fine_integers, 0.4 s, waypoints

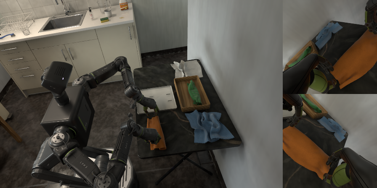R 466 -104 59, 0 0 -100, 98 20 0, 23, tips 15 28 124, 23 66 125, 6 65 125, -10 40 66, -21 39 60. L 470 107 57, 0 0 -100, -99 12 0, 23, tips 15 -28 124, 24 -65 125, 6 -66 125, -10 -40 66, -21 -39 60. Base. Camera 546 -771 1029, -10 74 -66, 99 0 -15
46606,-10357,5869,19833,24344,-62,2258,1543,2784,12400,2332,6561,12522,624,6522,12499,-982,4044,6563,-2149,3894,5961,47045,10677,5733,-20844,23478,71,2256,1471,-2800,12442,2358,-6548,12541,606,-6564,12504,-1022,-3998,6608,-2107,-3935,5969,0,0,0

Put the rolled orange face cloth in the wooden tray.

47515,-10327,5873,19884,24301,-60,5832,1541,784,12402,2332,8519,12523,626,8533,12501,-983,4046,6517,-2089,3929,5954,47466,10501,5688,-20833,23487,80,5605,1468,-958,12444,2358,-8397,12542,607,-8414,12504,-1028,-3984,6601,-2071,-3942,5981,-1,1,1
